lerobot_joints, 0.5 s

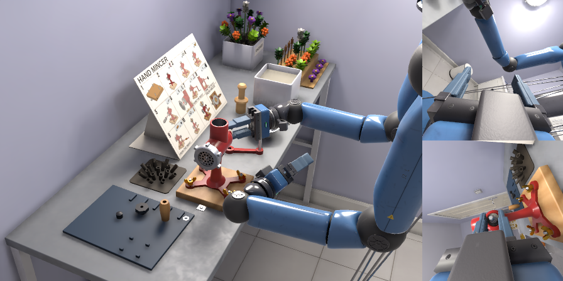R joints 6 -1 88 87 -56 5, 571 -80 156, 64 76 -7, -11 0 -99, 27. L joints 1 -2 87 88 -112 -37, 341 12 156, -35 -94 0, -49 18 85, 94. Torso joints 769. Base. Camera 131 1008 901, 35 -76 -55, -90 -43 1
{"right_j1.pos": 5.7, "right_j2.pos": -0.5, "right_j3.pos": 88.5, "right_j4.pos": 86.8, "right_j5.pos": -55.7, "right_j6.pos": 4.8, "right_grip.pos": 28, "left_j1.pos": 1.0, "left_j2.pos": -1.8, "left_j3.pos": 87.3, "left_j4.pos": 88.1, "left_j5.pos": -111.6, "left_j6.pos": -36.5, "left_grip.pos": 100, "t1.pos": 768.8, "forward.pos": 0.0, "left.pos": 0.0, "turn_left.pos": 0.0}

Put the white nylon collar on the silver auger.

{"right_j1.pos": 5.4, "right_j2.pos": -0.5, "right_j3.pos": 88.6, "right_j4.pos": 86.8, "right_j5.pos": -55.4, "right_j6.pos": 5.0, "right_grip.pos": 44, "left_j1.pos": 1.0, "left_j2.pos": -1.8, "left_j3.pos": 87.3, "left_j4.pos": 88.1, "left_j5.pos": -111.7, "left_j6.pos": -36.5, "left_grip.pos": 100, "t1.pos": 768.8, "forward.pos": 0.1, "left.pos": 0.1, "turn_left.pos": 0.0}
